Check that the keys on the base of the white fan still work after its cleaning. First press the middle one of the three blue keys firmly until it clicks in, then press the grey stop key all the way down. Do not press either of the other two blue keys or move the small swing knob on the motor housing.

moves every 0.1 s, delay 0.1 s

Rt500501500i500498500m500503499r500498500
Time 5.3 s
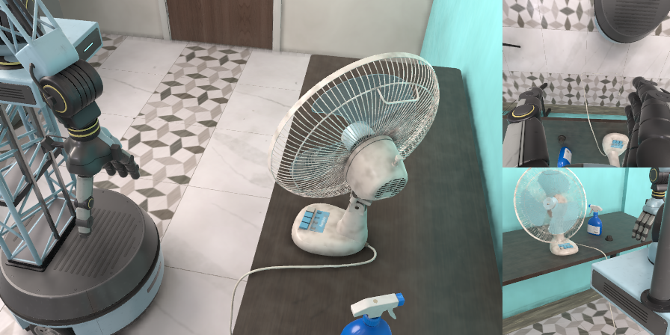C542 R418687430501600499523500597152t500408676i530590678m500590678r470590678e357528470

Rt500492495m500516492
Rt500508503i500483505r500483505
Rt500525509i500483505m500515492r500483505
Rt500525509i500483504m500515490r500483504
Rt500529507i500483503m500514490r500483503
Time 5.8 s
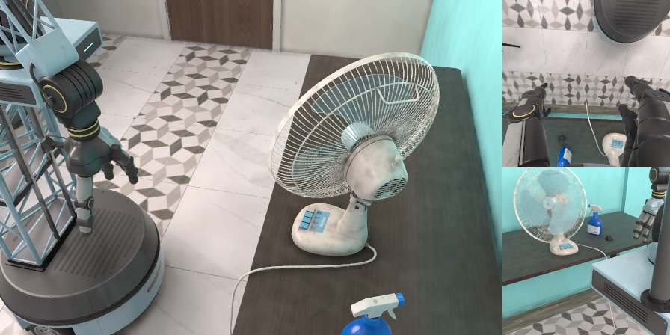C542 R418687430501600499523500597152t500418680i530575682m500607670r470575682e357528470

Rt500533503i500483502m500514489r500483502
Rt500533502i500483502m500510493r500483502
Rt500532499i500483501m500506495r500483501
Rt500532495i500483500m500504496r500483500
Rt500532492i500483499r500483499
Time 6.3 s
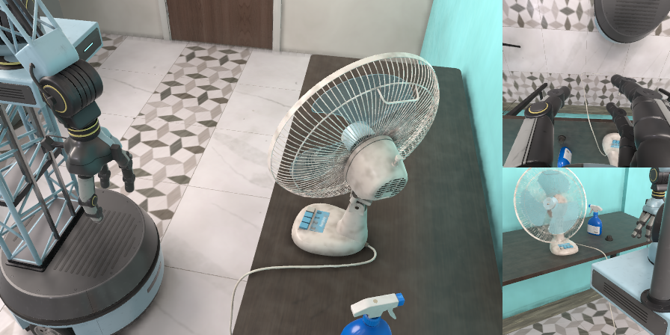C542 R418687430501600499523500597138t500462685i530551685m500623658r470551685e357528470

Rt500531490i500483499m500503498r500483499
Rt500529487i500484498m500501500r500484498
Rt500528485i500484497m500501500r500484497
R503504500502502501500t500526483i500484497m500499501r500484497
R507510501504505502500t500524481i500484496r500484496
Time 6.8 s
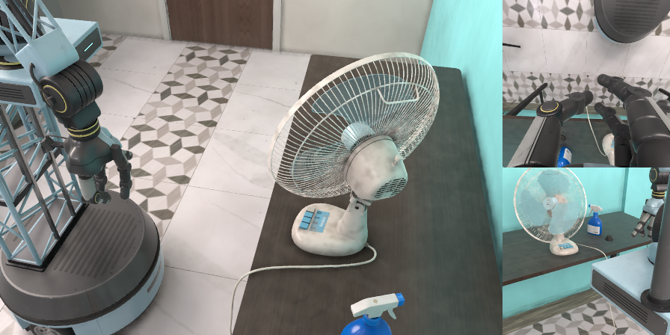C542 R418687430500600500523500597098t500504669i530526683m500626655r470526683e357528470

R512518501507510503500t500521480i500485495m500501499r500485495
R516525503510514503500t500515481i500485494r500485494
R520530505513517504500t500510483i500485494r500485494
R523532507515519505500t500506485i500486493r500486493
R525532510516520506500t500502487i500486493r500486493
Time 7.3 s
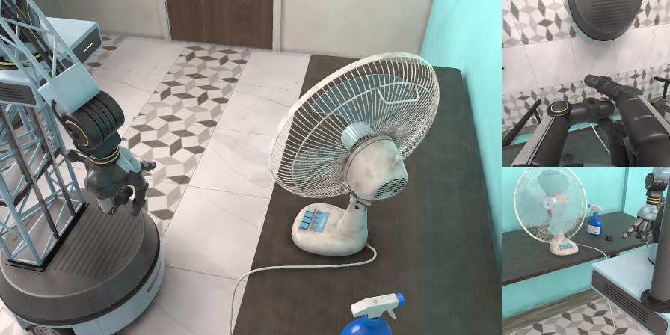C542 R426699433496598518546486588071t500531641i530503675m500626656r470503675e364539457

R524531512516520506500t500499496i500486492r500486492
R524529515516521505500t500498497i500487491r500487491
R524527517516521505500t500498498i500489492r500489492
R524524518516520505500t500499497i500493493r500493493
R525523519515520505500t500500496i500495494r500495494
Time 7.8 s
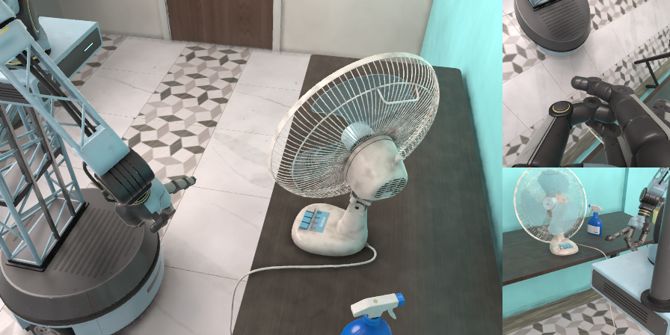C542 R439715441498588548577471557072t500530632i530484663m500626656r470484663e374562440

R527520521515521505500t500500495i500497495r500497495
R527518523516521505500t500500495i500497495r500497495
R528515523516521504500t500500495i500497495r500497495
R528513523516521504500t500501497i500497495r500497495
R529510523516521505500t500501499i500498495r500498495
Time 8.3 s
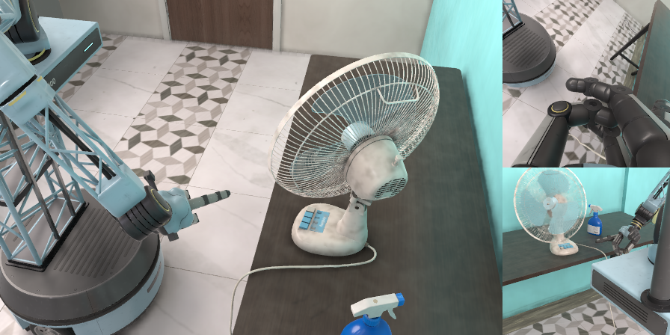C542 R454724453512571569594469515072t500530626i530478655m500626656r470478655e378582429

R531508524516521505500t500501501i500498495r500498495
R532506524516521504500t500500502i500499495r500498495
R533504523516521504500t500500501i500499495r500499495
R534502522515521505500t500499497i500499495r500499495
R536500522515522505500i500499495r500499495
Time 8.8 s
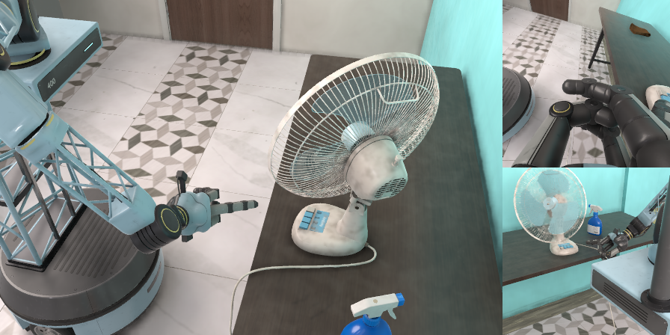C542 R472728466534551579594482471071t500531626i530476647m500626656r470475647e379599423

R536498520516522505500t500499498i500499495r500499495
R536496518516522504500t500500499i500499495r500499495
R535496516515520504500t500499498i500499495r500499495
R533495514513519504500t500499498i500499495r500499495
R529494511511517504500t500499499i500499495r500499495
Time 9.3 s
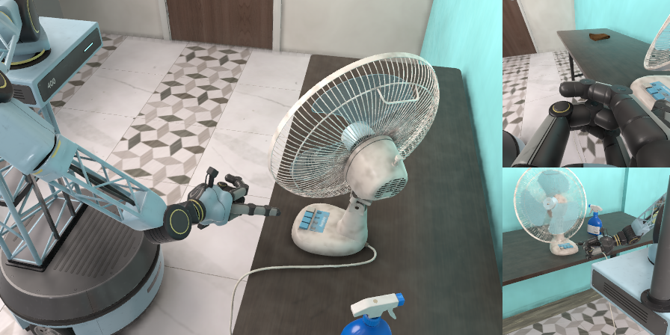C542 R491726476558534574578504437072t500530622i530474639m500626656r470474639e377613419

R524494509510514503500t500500501i500499495r500500495
R519495506508511502500i500500495r500500495
R514496504505509501500t500500499i500500495r500500495
R508496502503506501500i500500495r500500495
R503499501t500500499i500500495r500500495
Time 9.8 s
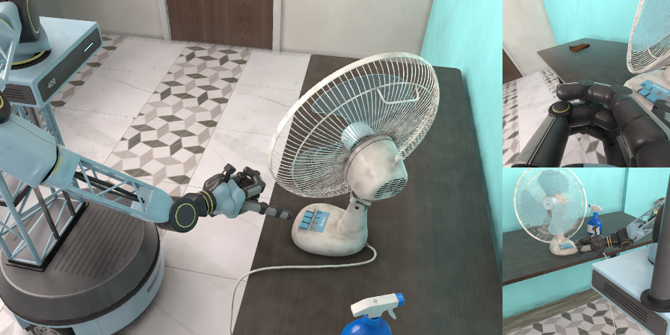C542 R503724479571527565562518424073t500530622i530473631m500626656r470473631e373623417

R501500500t500500501i500500495r500500495
Rt500501502i500500495r500500495
Rt500500499i500501495r500500495
R505500502t500499499i500501495r500501495
R513501504t500500499i500501495r500501495
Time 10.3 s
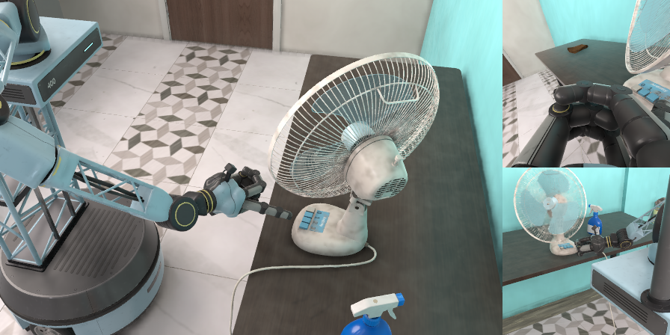C542 R503724480572527564561519423072t500530622i530474623m500626656r470474624e373624417

R520503506t500500502
R523505508
R521505507t500500499
R515505505t500499499
R508505502t500500499
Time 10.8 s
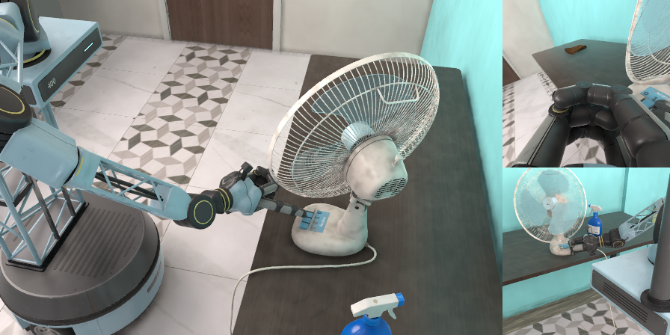C542 R514726483572527564562519424073t500530622i530475619m500626656r470475619e381628419

R502507501t500500502
R500508501t500501502
R500509500t500500499
R500508500
R500507500t500500499m500504496
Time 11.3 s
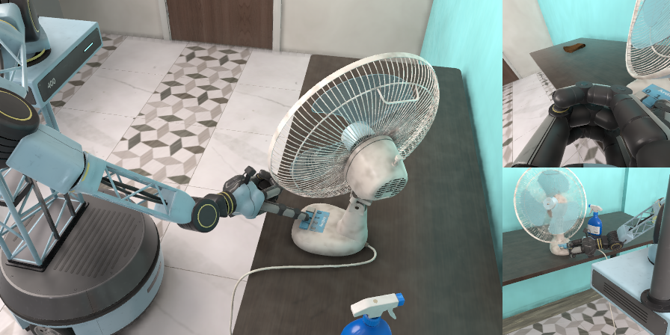C542 R515730483572527564561519423072t500530622i530475619m500626656r470475619e383632420

R500505500t500500502
R500503500500500500500t500501502m500505495
R500498500t500500499m500505495
R500491500t500499498
R500487501t500499499
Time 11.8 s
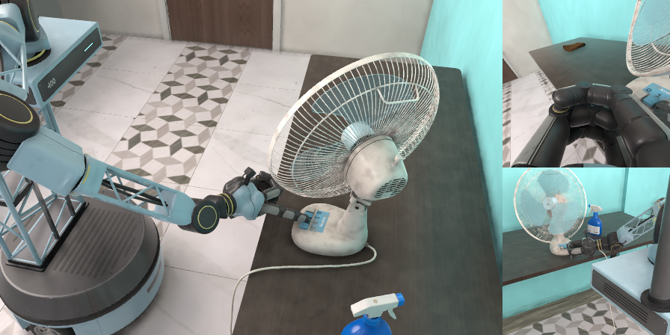C542 R515730483572527564562518423075t500530622i530475619m500629653r470475619e383633420

R501488503t500500502m500500499
R505493510t500501502m500497503
R508497519t500500499m500496504
R508501523
R507503518t500500499
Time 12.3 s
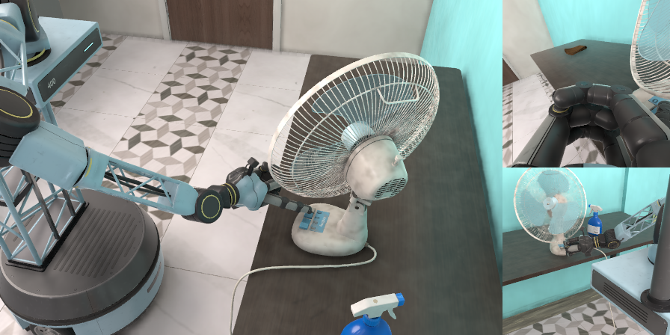C542 R517726489572527564562519423075t500530622i530475619m500628654r470475619e384631420

R504502511t500500502
Rt500501502
R500500501t500500499
Rt500499498
Rt500499499
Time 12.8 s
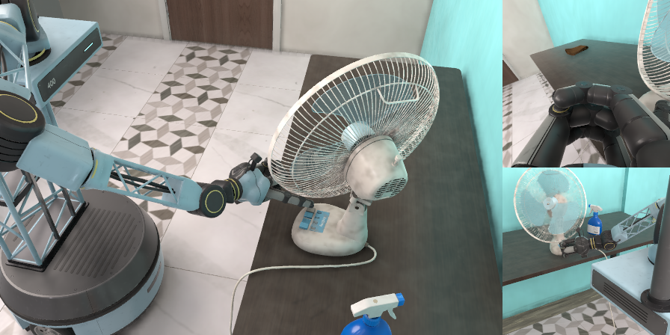C542 R519727493572527564561519423073t500530622i530475619m500627655r470475619e385634421

R500502500t500500502
R500504500t500501502
R500507500t500500499
R500508500t500500498
R500508500t500500499
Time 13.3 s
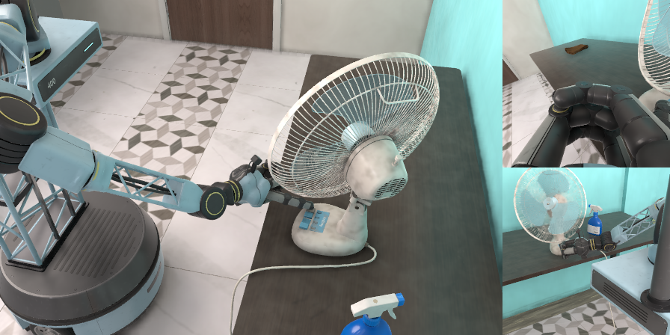C542 R519729493572527564561519423073t500530622i530475619m500627655r470475619e385635421

R500507501t500500502
R500506501
Rt500500499m500499501
R500498500t500499498
R500489500t500500499m500498501
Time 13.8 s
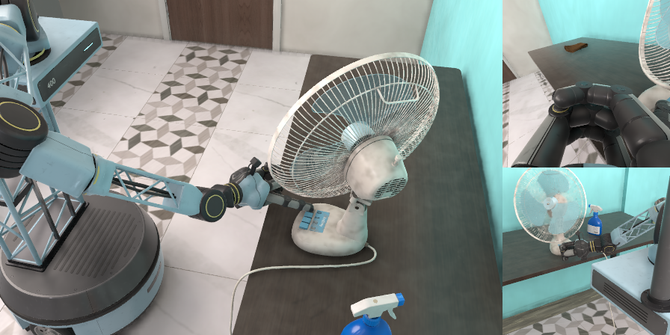C542 R519732493572527564562517423073t500530622i530475619m500626655r470475619e385638421

R498486500t500500502m500499501
R495490500t500501502m500500499
R488493498t500500499m500501499
R479494497e484491494
R469493496t500500499
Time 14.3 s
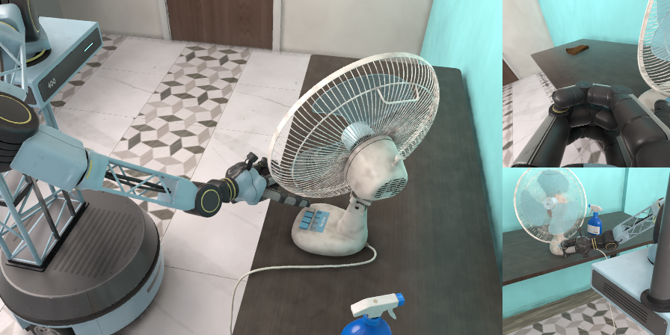C542 R515726493572527564561519423072t500530622i530475619m500626656r470475619e382634420

R460491494t500500502
R455488493t500501502
R454486494t500500499
R460487495t500499498
R470490496t500499499
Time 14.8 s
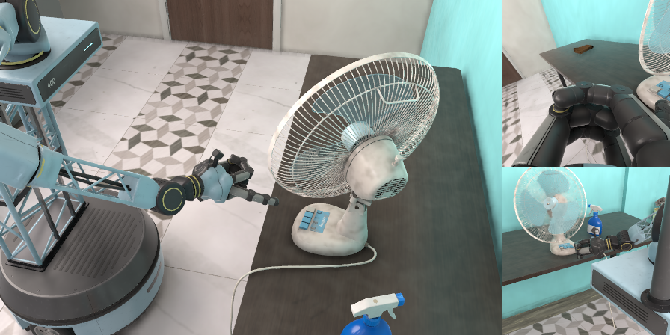C542 R493721489572527563561519423072t500530622i530475619m500626655r470475619e363627415

R482494498t500500502
Rt500501502
Rt500500499
Rt500499498e505497501
Rt500500499
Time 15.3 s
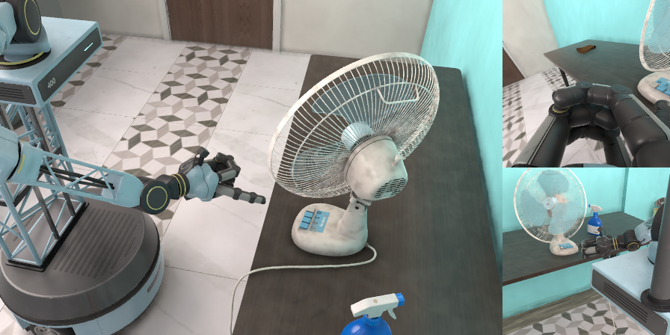C542 R487719488572527564561519423073t500530622i530475619m500626655r470475619e356623414

Rt500500502
Rt500499507i500501505m500494506r500501505
Rt500464546i500543554m500417526r500543554
R500500500t500439552i500550555m500412523r500550555
Rt500438542i500550541m500430510r500550541
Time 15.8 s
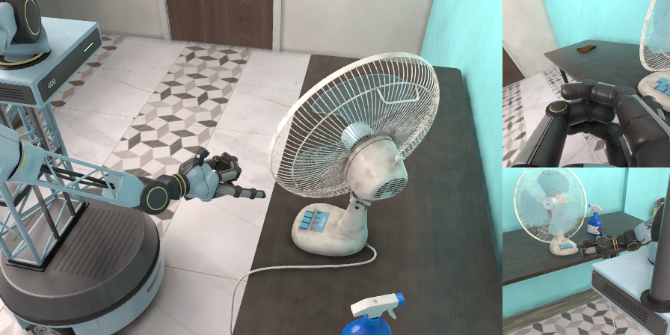C542 R487719488572527564561519423043t500519645i530488651m500586679r470488651e357622414

Rt500451519i500528512m500476497r500528512
Rt500471506i500525505m500499498r500525505
Rt500477502i500521504m500506499r500521504
Rt500484498i500521502m500509499r500521502
Rt500485499i500516501m500511500r500517501
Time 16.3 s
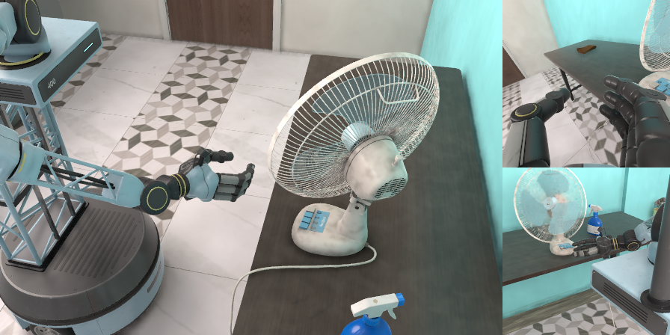C542 R487719488572527564561519423066t500455677i530541678m500545678r470541678e357622414

Rt500487499i500514500m500511500r500514500
Rt500487499i500513500m500512500r500513500
Rt500487500i500512500m500512500r500512500
Rt500487500i500512500m500512500r500512500
Rt500488500i500512500m500512500r500512500
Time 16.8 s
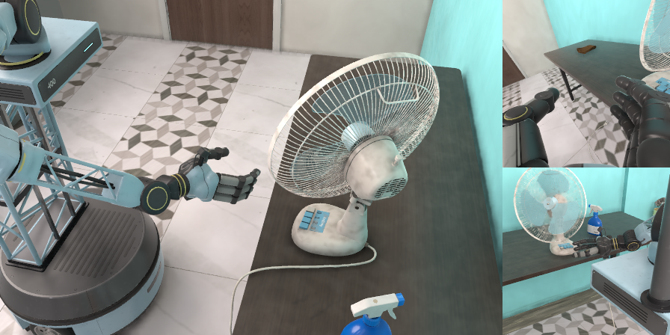C542 R487719488572527564561519423102t500437676i530562678m500562678r470562678e357622414

Rt500489500i500512500m500511500r500512500
Rt500489500i500511500m500511500r500511500
Rt500489500i500510500m500511500r500510500
Rt500486500i500511500m500512500r500508500
Rt500487500i500512500m500511500r500510500
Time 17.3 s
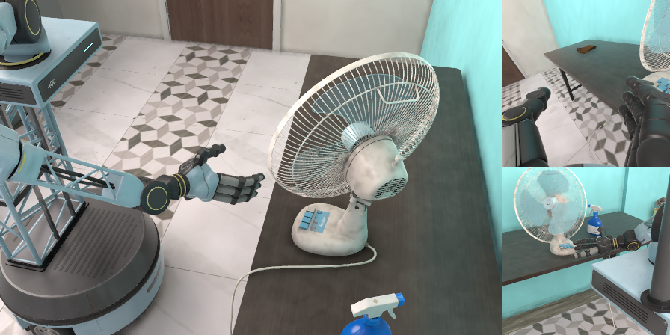C542 R487719488572527564561519423136t500420676i530579679m500580679r470579679e357622414

Rt500489499i500505500m500504500r500510499
Ri500505500m500504500
Rm500503500r500503500
Rt500499500
hold
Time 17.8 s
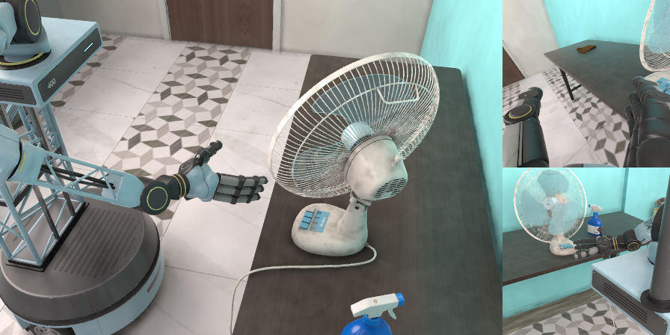C542 R487719488572527564561519423152t500407675i530591678m500590678r470591678e357622414

done
